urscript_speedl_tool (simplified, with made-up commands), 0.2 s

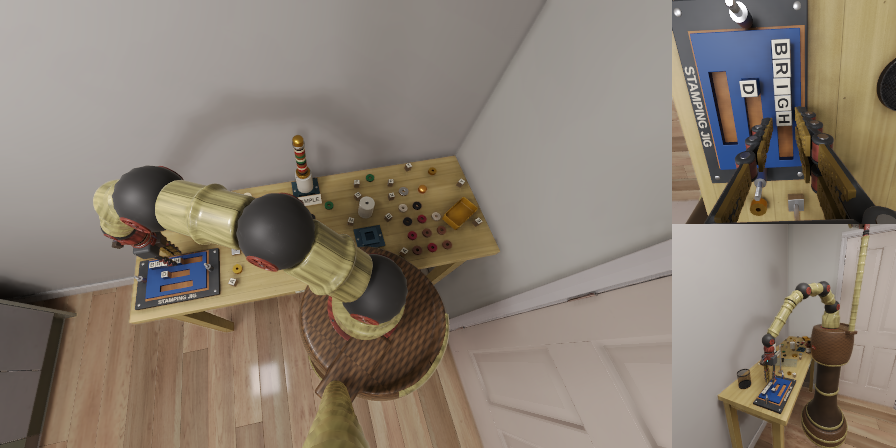R -582 982 336, 1 100 1, -19 -1 98, 29. Camera 1067, 1 90 43, 100 -1 0

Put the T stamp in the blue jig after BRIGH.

speedl(in_tool([-0.059, 0.031, -0.205, 0.00, 0.00, 0.00]), a=5)
rq_move(200)
